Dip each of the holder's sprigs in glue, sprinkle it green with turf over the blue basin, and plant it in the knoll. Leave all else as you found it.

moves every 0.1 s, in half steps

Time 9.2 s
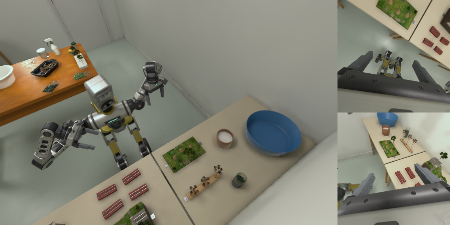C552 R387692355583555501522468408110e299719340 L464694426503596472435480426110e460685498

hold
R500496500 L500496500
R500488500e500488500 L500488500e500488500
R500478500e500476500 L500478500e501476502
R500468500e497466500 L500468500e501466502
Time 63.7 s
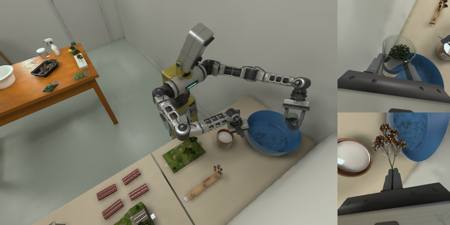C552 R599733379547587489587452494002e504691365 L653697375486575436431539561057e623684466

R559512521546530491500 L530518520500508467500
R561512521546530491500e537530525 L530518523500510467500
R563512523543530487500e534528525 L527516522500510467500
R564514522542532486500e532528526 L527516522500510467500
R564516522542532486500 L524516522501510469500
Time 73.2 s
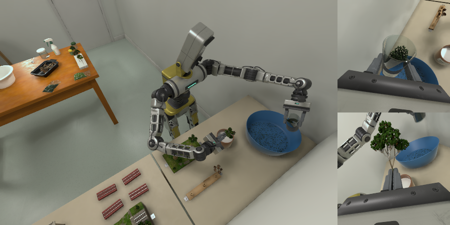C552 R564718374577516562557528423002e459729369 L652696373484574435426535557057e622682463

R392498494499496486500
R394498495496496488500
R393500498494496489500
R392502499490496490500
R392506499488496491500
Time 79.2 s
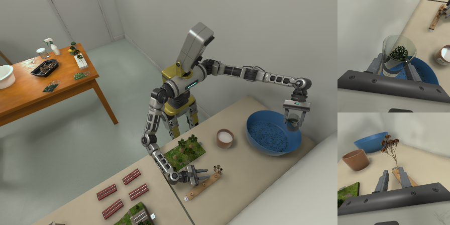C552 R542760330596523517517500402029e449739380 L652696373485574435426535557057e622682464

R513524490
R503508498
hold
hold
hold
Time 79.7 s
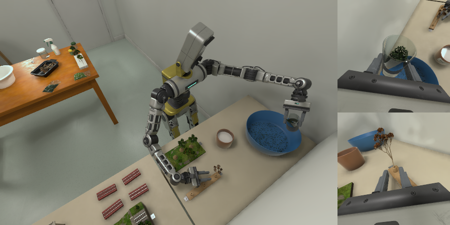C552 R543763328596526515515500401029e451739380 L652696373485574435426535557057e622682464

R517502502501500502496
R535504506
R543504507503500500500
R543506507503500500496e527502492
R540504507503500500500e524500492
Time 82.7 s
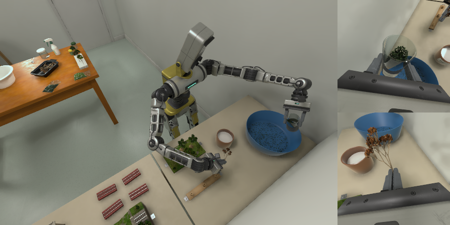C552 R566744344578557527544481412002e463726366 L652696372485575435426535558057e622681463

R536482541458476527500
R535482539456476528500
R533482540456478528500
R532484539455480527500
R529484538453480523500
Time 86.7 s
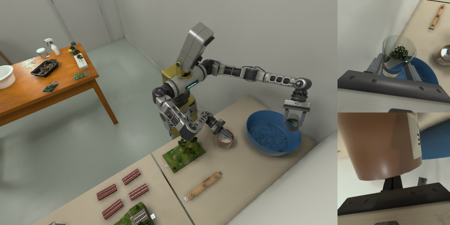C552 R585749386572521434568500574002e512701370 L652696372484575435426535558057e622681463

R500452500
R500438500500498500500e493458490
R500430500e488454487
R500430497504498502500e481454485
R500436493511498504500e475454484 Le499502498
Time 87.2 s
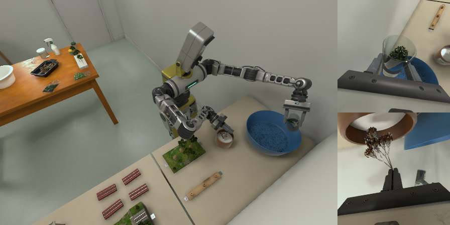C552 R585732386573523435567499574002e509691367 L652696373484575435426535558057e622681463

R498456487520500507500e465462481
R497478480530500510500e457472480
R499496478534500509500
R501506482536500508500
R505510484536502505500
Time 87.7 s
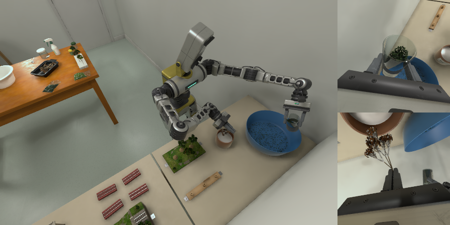C552 R585727382570542443567487573002e498684362 L652696372485575435426535558057e622681463

R505512484536504505500
R506514485536504505500
R508514487535506503500e480502493
R509512488536506501500
R509512488536508501500
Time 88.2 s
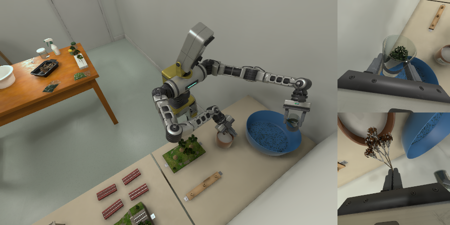C552 R587730378566564460571464560002e491686360 L652696373484575435426535558057e622681463

R510512490537508502500
R514512492536508501500
R518512497537510499500
R523510500540512500500
R532510506544514499500
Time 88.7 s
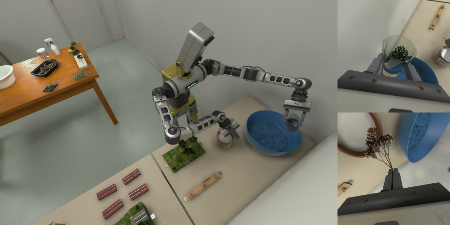C552 R591734376563575480576447537002e490690359 L652696372485575435426535558057e622681463

R540510513548518497500e523520507 L501500502500502500500
R544510515550520497500e527518509 L506504505500504493500
R548508517550520497500 L514508509501504484500
R550508517548522497500 L523514517500506477500
R552508519548524497500 L527518519500508470500
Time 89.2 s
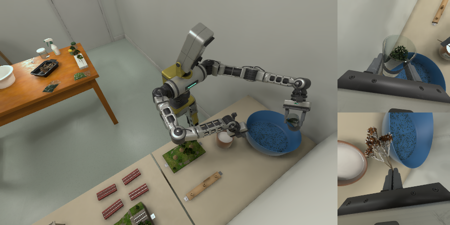C552 R602736380563578502578437499002e499697363 L654698374489576436430540560057e623683466

R556508521548526497500 L530520523500510467500
R559508521548528497500 L527518522500512467500
R560508520545528496500 L527516522501512469500
R560510520545530496500 L525516523501510469500
R560514520545532496500 L524518522501510469500
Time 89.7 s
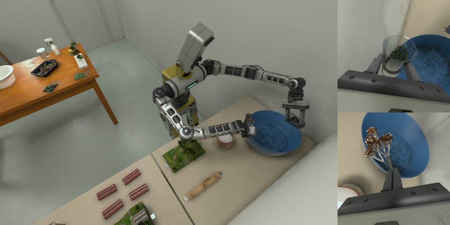C552 R620738386568570520568449448002e510705370 L662703381508577437454559566057e628688475

R562516518542534496500 L523516523501512469500
R563518517541534494500e539518538 L523516523501512469500
R562520518539536495500 L521516524501512469500
R562520518538536494500 L520514523503512468500
R560520520538536491500 L517514522503512468500
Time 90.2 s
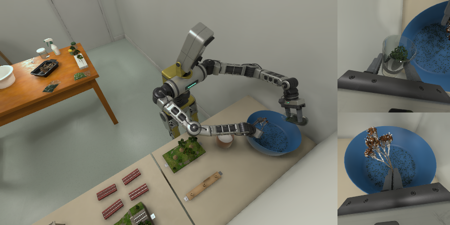C552 R635743391577560522547472416002e522711382 L668707386522574436479567571057e630691485

R554520522536534491500 L514514522503514470500
R548522524531532491500 L514514522502512473500
R539518521525524493500 L512510519503508478500
R525514516518516494500 L507506512504506485500
R513506508509510496500 L502504503501504492500
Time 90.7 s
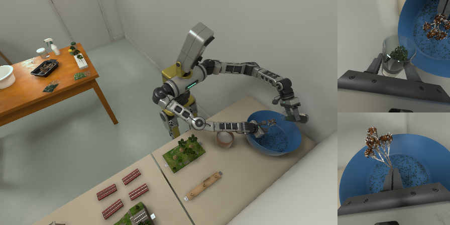C552 R648749397587548516519498402002e529715394 L671711392534569436504567574057e631693493

hold
hold
hold
hold
hold
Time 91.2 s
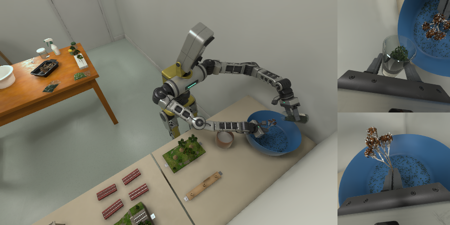C552 R649749397587547515517499401002e529716394 L671711392534568435506567574057e631694493

hold
hold
R500500500501500502500 L496492511498500487500
L490484517496500475500
L487482510495500471500
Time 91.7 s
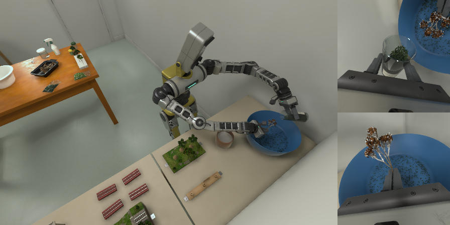C552 R649749397587547515517500401002e530715395 L671709394540564434512567573057e632694497

L486482495494500469500
L486486488494500469500
L484486489495500474500
L478490497495500484500
L478496501
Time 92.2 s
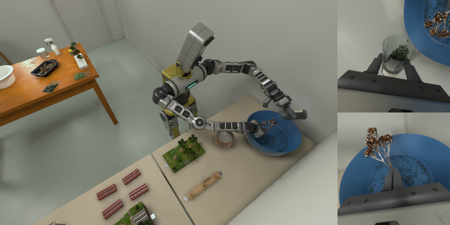C552 R649749397587547515517499401002e530715395 L667705392554550432528566570057e632695500

L516500495
L552500489502500499500
R500502500 L525498496
L486498508
L509496508499500498500
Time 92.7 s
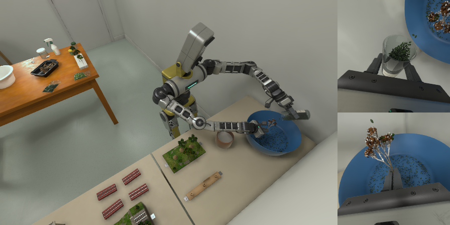C552 R649749397587547515517499401002e529715394 L669705392555548432529565570057e632695499

L545500503
L520502510
L477498520499500498500
L496496518
L534500512
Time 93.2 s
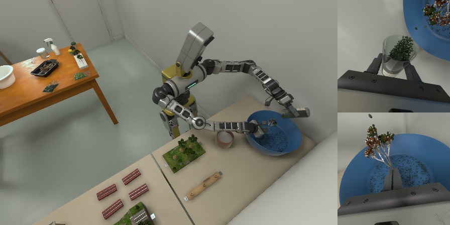C552 R649749397587547515517499402002e529715394 L671705395555547431530566569057e631695502

L509502516500500500500
L465498524
L482496519500500497500
L519498508
L495502506
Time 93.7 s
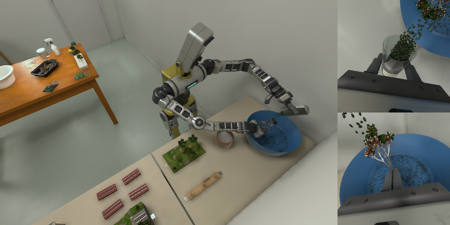C552 R649749397587547515517499401002e529715394 L673705399556547432530565570057e631695506

L454500512499500498500
L475498507
L514500495
L491502492500500500500
L453500498
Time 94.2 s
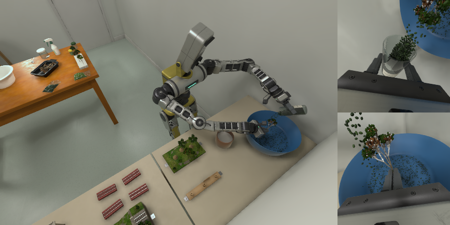C552 R649749397587547515517500401002e529715394 L670705400556546431531565569057e631696508

L477496493500500497500
L520498483
L501502482
L463500488499500498500
L488496484
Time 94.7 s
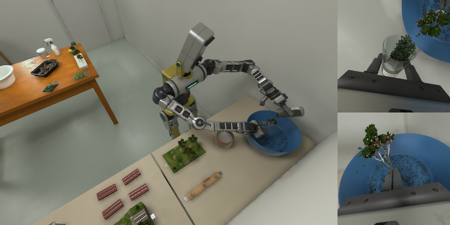C552 R649749397587547515517499402002e529715394 L663704397557545431532565569057e631696505

L533498477
L517502482e501494484
L480500493499500498500e501492494
L503494490e500500490
L548500487501500502500e500502483
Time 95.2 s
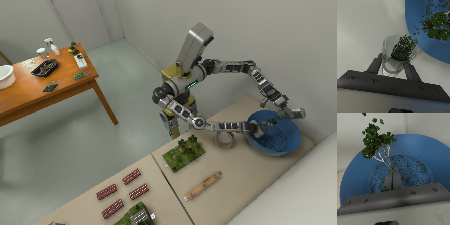C552 R649749397587547515517500402002e529715395 L664704393557544431533565569057e631696500

L544512495504500515500e500496490
L512514509505500526500e500492497
L496516515505500534500e501488502
L501518514507500535500e500492497
L505520514508500537500e500498490
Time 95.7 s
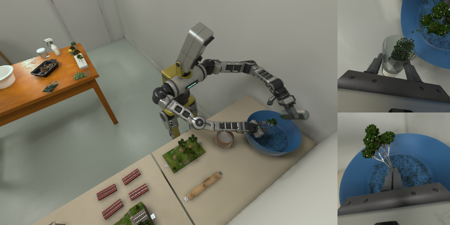C552 R649749397587547515517499401002e529715395 L671708394545560433516568572057e632694499

L503520510507500535500e500494490
L500512507503500520500e501494494
hold
hold
hold
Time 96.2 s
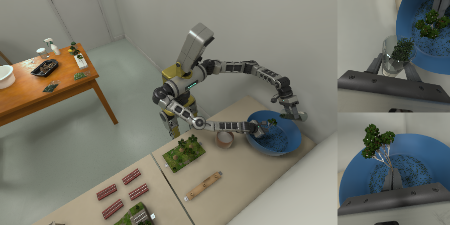C552 R649749397587547515517499401002e529716394 L671711396534568435505567574057e632693497

hold
hold
hold
hold
hold
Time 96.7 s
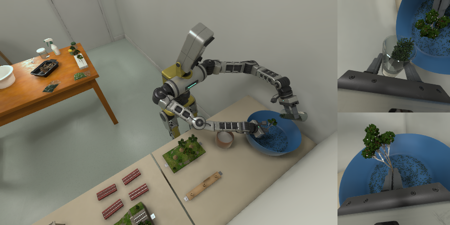C552 R649749397587547515517499401002e529716394 L671711396534568435505567574057e632693497

R485484486502496503500 L497496492500496510500
R468468471503492508500 L494492482497492520500
R446454455506488511500e463478438 L490488470496486528500
R433448451510484513500 L487488467497482535500
R418450452513482510500 L486486465496482538500
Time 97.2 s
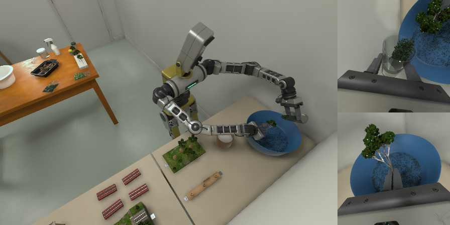C552 R638740389581553524525505403002e522712382 L670709390526573437484568572057e631691489

R413454455513482508500 L483486465496482538500
R409458456512484506500 L479484466496482538500
R406458459512484503500 L476486465497482540500
R404462463512484499500e425502457 L472486466497482540500
R402464464511486494500 L467486467500484540500
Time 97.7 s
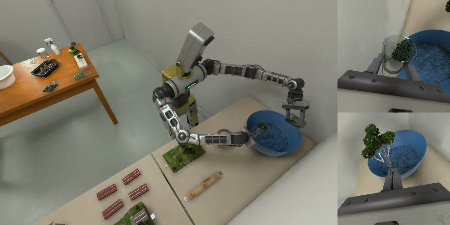C552 R616730378575553540537516409002e503712368 L665705382510577437452559565057e628687475

R402466467511486492500 L464484469500486540500
R399472469513486488500 L461484469500486540500
R395480474514488485500 L459488463497484540500
R393486478514488485500 L455492454496482538500
R393490481512490483500 L448498441492480536500
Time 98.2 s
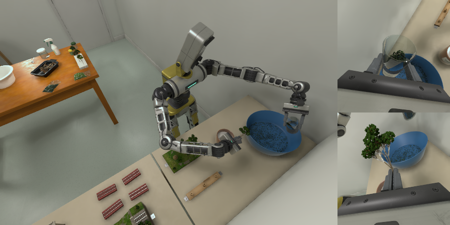C552 R589722370575540553549521415002e479719363 L654702372489576436424535555057e622683463

R391494482511490482500 L442504431487478535500
R391498485507492482500e406518511 L437514427485476534500
R391500485502492483500e408510514 L433520425489476531500
R392502487501494484500e412506519 L431530429492478526500
R392504487499494486500e413500524 L431540432496480521500
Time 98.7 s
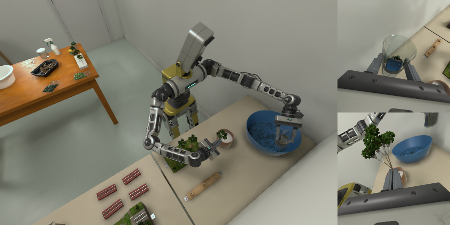C552 R556721365575524561559516421002e454723367 L636706351482564425406511532057e617690455

R390506488496494488500 L433550438498482514500
R389508489494494492500 L434554442502484509500
R390510491492494493500 L433558445500484507500
R390510491489492496500 L433558448498486504500
R390514491489492498500 L433560451497486502500
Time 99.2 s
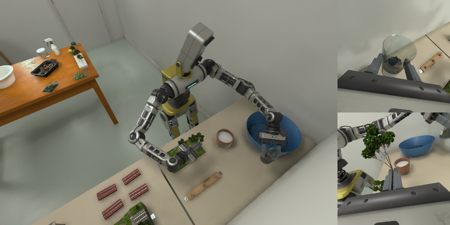C552 R529723362574522563564507423002e432717374 L619720336487562423402502518057e609698447

R390518491488492501500 L431562452496486501500
R392530494487490502500 L431562455496486501500
R399544499488490504500 L431562459494488502500
R418564507496492505500 L429562463491490502500
R438582514502494503500 L430564468491490502500
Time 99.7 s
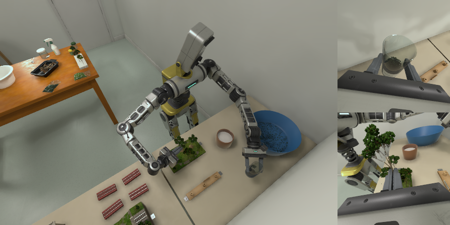C552 R501731361569530566569500428002e418705380 L600737324496558419400501506057e598706440

R458590514507496500500 L438556474491492502500
R471586512506500498500 L449548479491494502500
R483572508503502498500e506530505 L461544485494494502500
R494550502 L470542490496494501500
R500526500 L484540495497494500500
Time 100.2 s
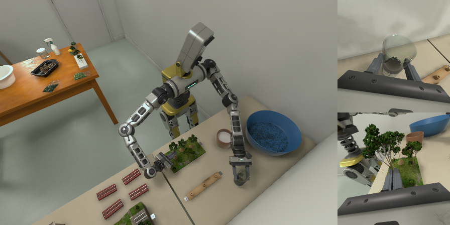C552 R492753364568526569570503429002e419712382 L585752317501551414400500499057e586713436

L496540498500494500500
R500500500 L500536500501492502500
L501532502
R500500500 L500518500500496500500
hold
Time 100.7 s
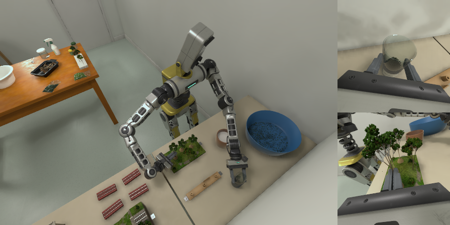C552 R492754364568526569570503429002e419712382 L584761317505551414400500494057e580715434

hold
hold
hold
hold
hold
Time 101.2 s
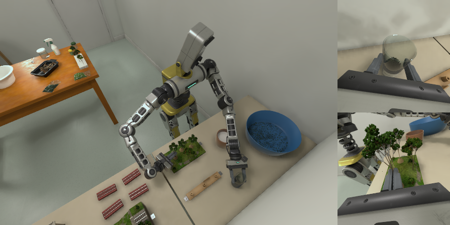C552 R492754364568526568570503429002e419712382 L584761317506551414400500493057e580715434

hold
hold
hold
hold
hold
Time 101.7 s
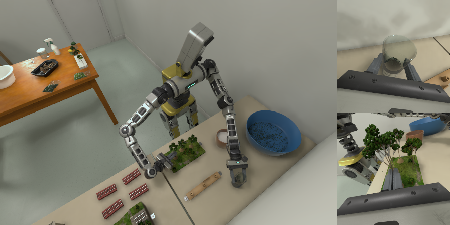C552 R492754364568526568570503429002e419712382 L584761317506552414400500493057e580715434

hold
R500504500
R501508502
R501510502
R500510500
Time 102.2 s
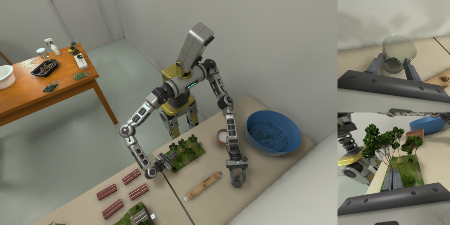C552 R492756364568526569570503429002e419713382 L584761317506552414400500493057e580715434

R500512500
R500512500
R500512500
R500512500
R501512502
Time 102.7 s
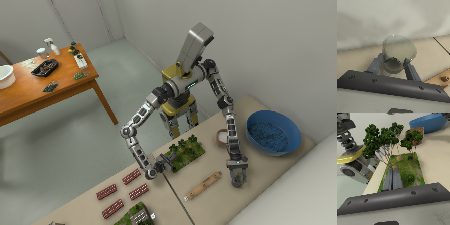C552 R492759364568526568570503429002e420716383 L584761317506552414400500493057e580715434

R501510502
R500512500
R500512500
hold
hold
